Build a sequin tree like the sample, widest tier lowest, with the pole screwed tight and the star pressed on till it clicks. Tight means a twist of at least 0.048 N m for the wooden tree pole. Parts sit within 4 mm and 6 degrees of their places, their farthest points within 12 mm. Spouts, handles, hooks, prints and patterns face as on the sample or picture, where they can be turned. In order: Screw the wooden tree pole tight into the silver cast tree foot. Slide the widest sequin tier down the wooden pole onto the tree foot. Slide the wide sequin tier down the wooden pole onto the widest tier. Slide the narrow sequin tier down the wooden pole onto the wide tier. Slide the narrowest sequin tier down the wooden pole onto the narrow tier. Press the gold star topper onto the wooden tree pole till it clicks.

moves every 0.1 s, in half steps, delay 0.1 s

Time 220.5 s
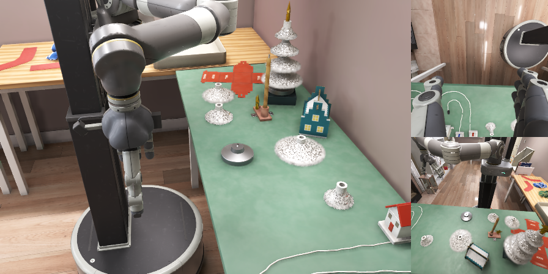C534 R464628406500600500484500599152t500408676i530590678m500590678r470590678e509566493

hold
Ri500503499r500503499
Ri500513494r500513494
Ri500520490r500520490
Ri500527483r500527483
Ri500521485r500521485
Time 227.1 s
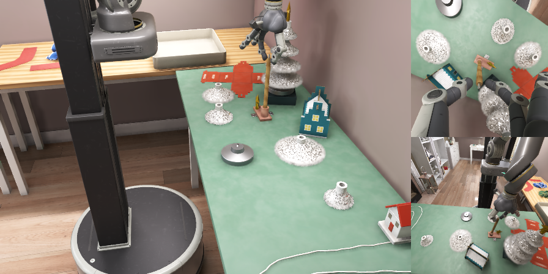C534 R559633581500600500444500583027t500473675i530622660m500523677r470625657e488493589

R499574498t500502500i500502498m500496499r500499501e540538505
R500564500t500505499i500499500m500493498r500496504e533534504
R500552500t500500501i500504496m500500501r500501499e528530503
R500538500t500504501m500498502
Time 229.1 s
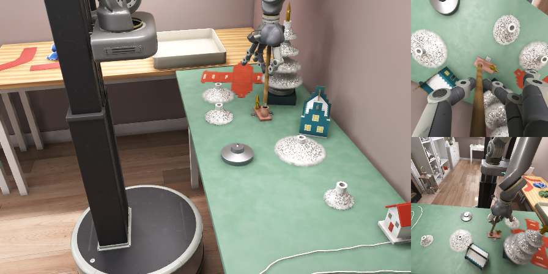C534 R558641579500600500445500584011t500481676i530603673m500515678r470604672e494498589

R469488433500514500500r500494503
R460492421500516500500r500494502
R457494411498514501500
R456496407498514501500
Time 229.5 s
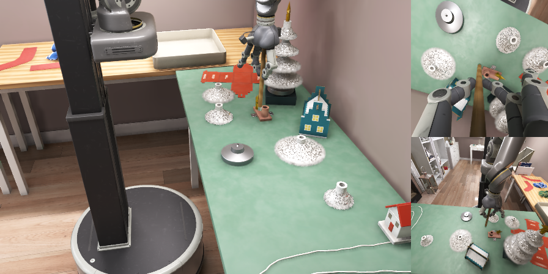C534 R550639563500600500455500589011t500481676i530602674m500515678r470595676e492493583

R456496407500514500500e494484458
R454496410501514502500
R454496410499514503500e496484444
R456496407498514501500e494482432
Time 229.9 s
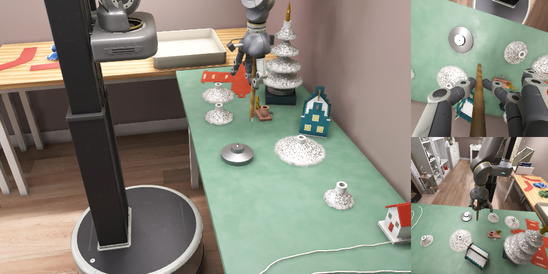C534 R540638543500600500464500593011t500481676i530602674m500515678r470594676e491489573

R457498411500514500500e491484431
R460500421500514500500e492490439
R466502431498514501500e493494448
R472504444498512501500
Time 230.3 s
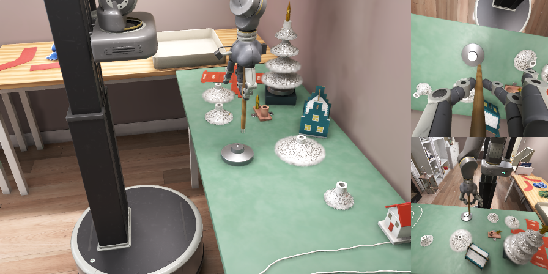C534 R531638524500600500475500597011t500481676i530602674m500515678r470594676e489486557

R480506460500508500500
R487512475500506500500
R494512487e505504484
hold
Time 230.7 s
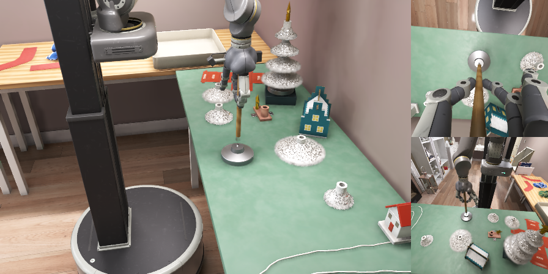C534 R527640516500600500481500598011t500481676i530602674m500515678r470594676e489486550

hold
hold
hold
R500504500
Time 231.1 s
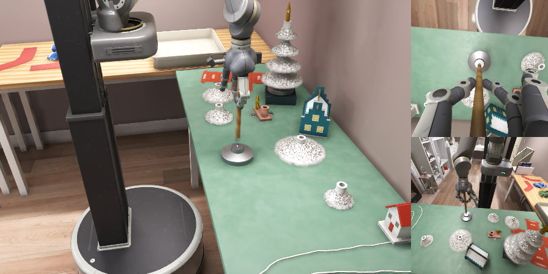C534 R527640516500600500481500598011t500481676i530602674m500515678r470594676e489486549

R500508500
R501508502
R501508502
R500508500
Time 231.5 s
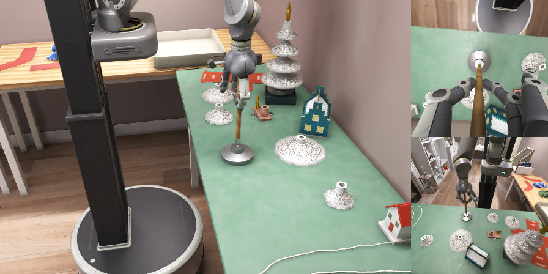C534 R527642516500600500481500598011t500481676i530602674m500515678r470594676e490487548

R499508498
R500508500e502502489
R500510500e501502485
R500510500e502504489
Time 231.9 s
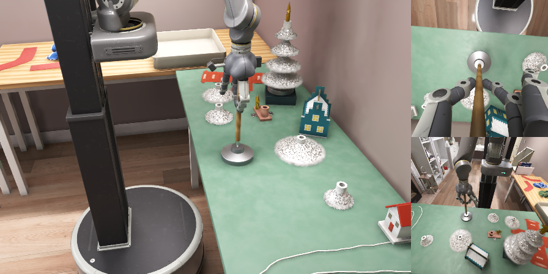C534 R527644516500600500481500598011t500481676i530602674m500515678r470594676e491488547

R500508500e504504492
R500508500
R500508500
hold
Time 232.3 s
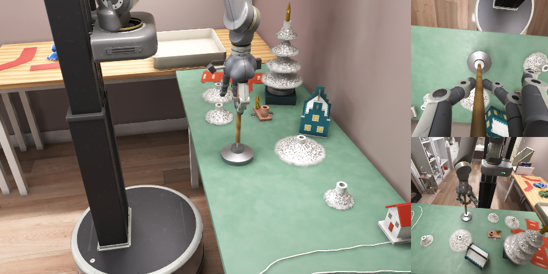C534 R527645516500600500481500598010t500481676i530602674m500515678r470594676e492489545

hold
R500506500500524500500
R500506500500552500500
R500508500500578500500
R500506500500598500500
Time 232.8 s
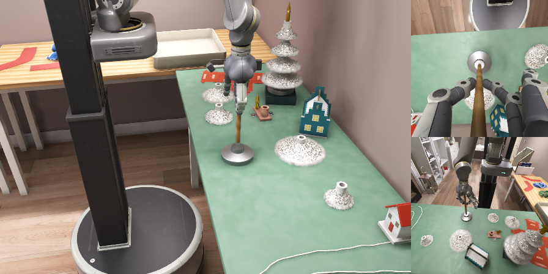C534 R527645516500600500500500600010t500481675i530602674m500515678r470594676e493489547

R500506500500606500500e524516545
R502506499500608500500
R502506499500608500500
R499506498500608500500e522524547
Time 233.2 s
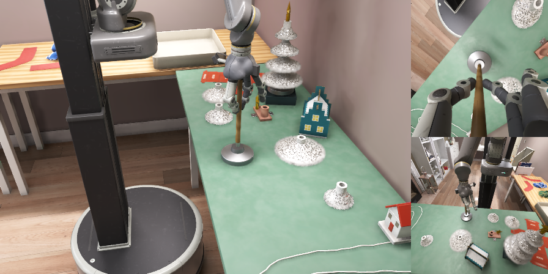C534 R528646516500600500571500571010t500481675i530602674m500515677r470594676e497492556

R501506497500608500500
R501506497500608500500
R499506498500608500500e523532549
R499506498500608500500
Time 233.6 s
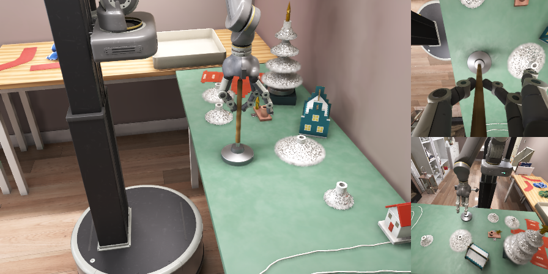C534 R528646516500600500600500496010t500481675i530602674m500515677r470594676e501496566

R499506498500608500500
R499506498500608500500e522542552
R497506499500608500500
R497506499500608500500
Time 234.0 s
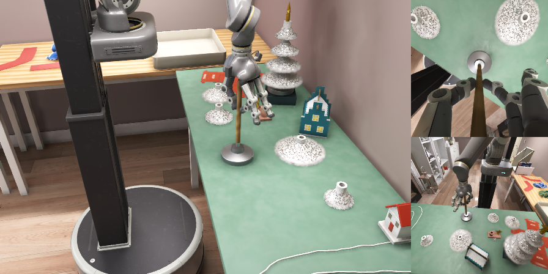C534 R528646515500600500564500423010t500481675i530602674m500515677r470594676e505504578

R497506499500608500500e519548550
R497506499500608500500
R497506499500608500500
R497506499500608500500
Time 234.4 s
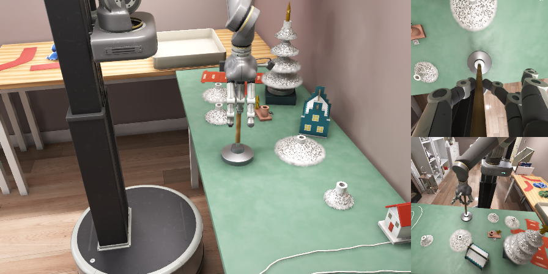C534 R528646515500600500487500401010t500481675i530602674m500515677r470594676e508513589

R498506501500608500500e513558544
R496506501500608500500
R498506501500608500500
R498506501500608500500
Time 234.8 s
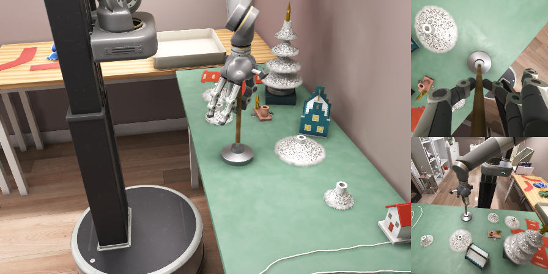C534 R528646515500600500418500443010t500481675i530602674m500515677r470594676e511525597

R499506503500606500500
R499506503500604500500e506560530
R499504503500604500500
R501506502500602500500
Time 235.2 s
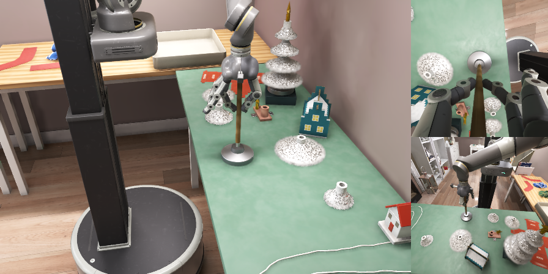C534 R527646515500600500402500521010t500481675i530602674m500515677r470594676e512536604

R501506502500602500500
R501504502502602499500
R501504502502588499500e503552514
R500506500500570500500t500507498i500506497m500490497
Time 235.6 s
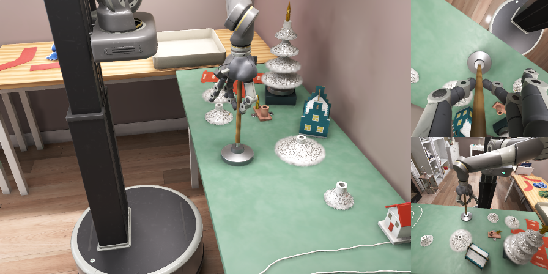C534 R527646516500600500446500584010t500481675i530602674m500515677r470594676e512547609

R500500500500542500500t500503499i500503498m500495499
R501494502t500499500i500499500m500501500
R500494500500486500500t500498500i500496503m500501500
R500496500500460500500t500497500i500496503m500503500
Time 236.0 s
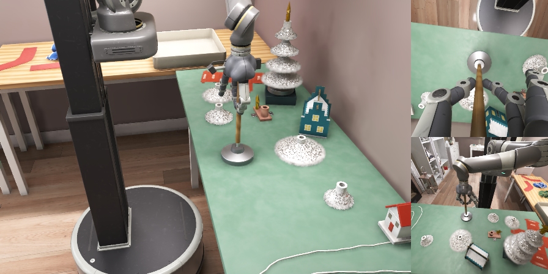C534 R527645516500600500477500597012t500480676i530604673m500516678r470594676e512552610

R500498500500432500500t500496499i500496503m500503499
R500498500500410500500t500496500i500509494m500505500r500511495
R500500500500402500500i500514491r500520489
R499500498500400500500i500519487m500503500r500517490
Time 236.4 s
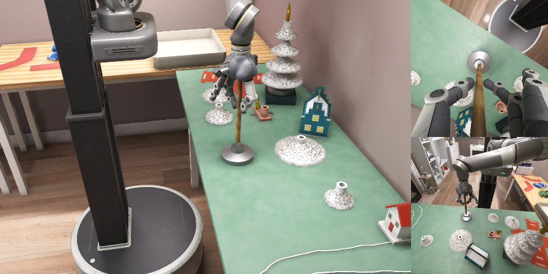C534 R527645516500600500434500575020t500476675i530601674m500520678r470597675e512544608

R499500498500398500500i500514489m500502500r500518488
R500500500500394500500i500510492r500513491e495452479
R500498500500394500500i500505496r500509493
R500498500500394500500i500505496
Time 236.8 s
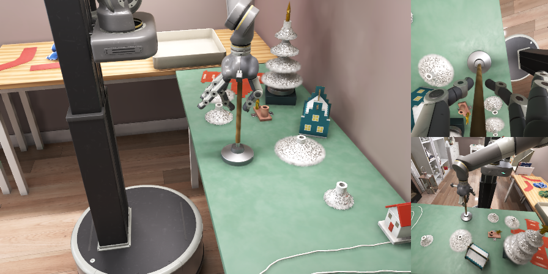C534 R527645515500600500400500504024t500475676i530618663m500523678r470621660e511532603

R501500497500394500500i500504496r500501499
R501500497500394500500r500503497
R500500500500394500500i500504497e489452468
R501498502500394500500
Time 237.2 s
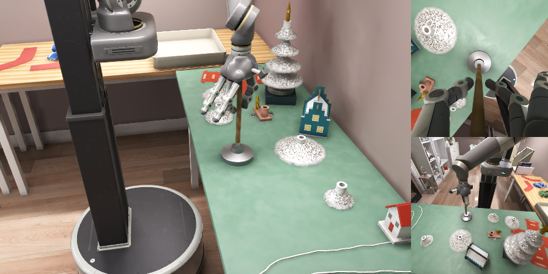C534 R527645515500600500429500429024t500475676i530621660m500523678r470622659e510520595

R500500500500394500500i500503497r500504496
R500500500500394500500
R500500500500394500500e486458458
R500498500500394500500
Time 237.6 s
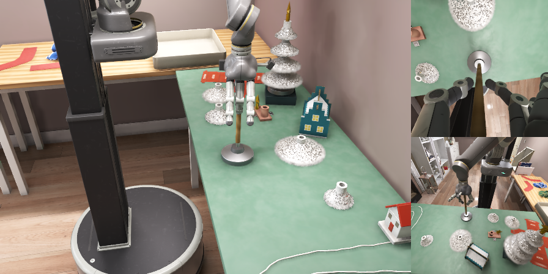C534 R528645515500600500505500400024t500475676i530625657m500523678r470622659e507509585

R500500500500394500500
R500500500500394500500
R500500500500394500500e482468453
R501498502500396500500
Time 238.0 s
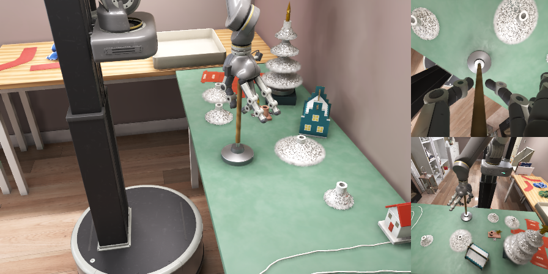C534 R528645515500600500577500436024t500475676i530625657m500523678r470622659e503500574

R501500502500396500500
R500500500500394500500
R499500498501394502500e485480456
R500498500501394502500
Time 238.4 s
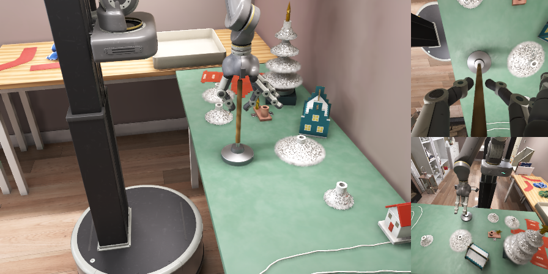C534 R528645516500600500599500514024t500475676i530625657m500523678r470622659e498494563

R499500503500394500500
R498500501500396500500e483486457
R498500501500394500500
R500500500502394499500e485490461
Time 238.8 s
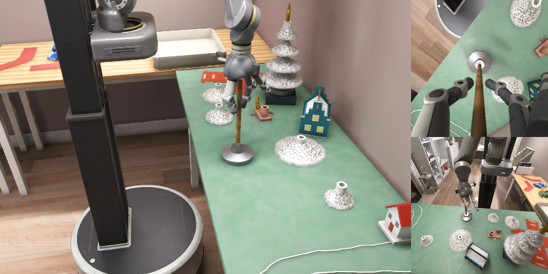C534 R527645516500600500557500582024t500475676i530625657m500523678r470622659e495490553

R500500500502406499500t500505500m500496500r500503498
R500498500500428500500
R500502500500456500500t500505500m500496500
R500510500500482500500t500505500m500495500
